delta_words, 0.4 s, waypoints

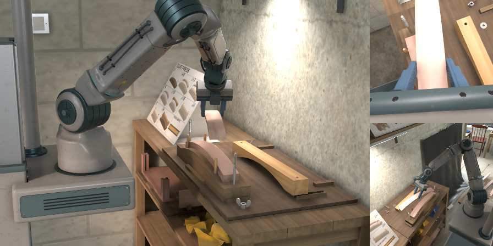R 95 390 1580, -1 85 53, 100 -2 4, 50. Base. Camera 596, 0 26 97, 100 -1 0

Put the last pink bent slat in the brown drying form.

R left 6 down 10 near 55 ccw 16 close 12 B500500500
